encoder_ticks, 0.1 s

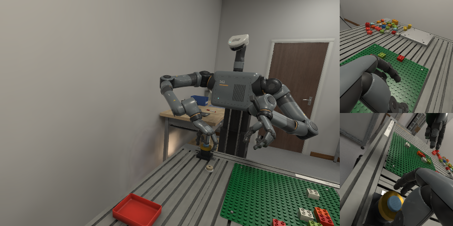R joints 71 51 -84 91 -69 41 136, 496 20 65, -1 1 -100, 11 99 1, 75, tips 16 1 123, 28 92 125, 6 93 124, -13 40 66. L joints 5 45 -20 134 9 -86 115, 546 240 157, 49 -43 -76, -53 -84 13, 27, tips 16 -16 123, 26 -76 125, 6 -44 75, -13 -40 66. Torso joints 777. Base. Camera 1311 360 426, -79 -56 -23, -59 81 6
2854,2627,1089,3082,1264,2509,3592,75,16,1,123,28,92,125,6,93,124,-13,40,66,2108,2561,1822,3572,2151,1075,3358,27,16,-16,123,26,-76,125,6,-44,75,-13,-40,66,777,0,0,2048

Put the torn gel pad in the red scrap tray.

2876,2649,1099,3105,1269,2523,3611,75,16,1,123,28,93,124,6,93,124,-13,40,66,2157,2524,1705,3529,2073,1053,3412,28,17,-16,123,26,-77,125,6,-44,75,-13,-40,66,774,0,0,2048
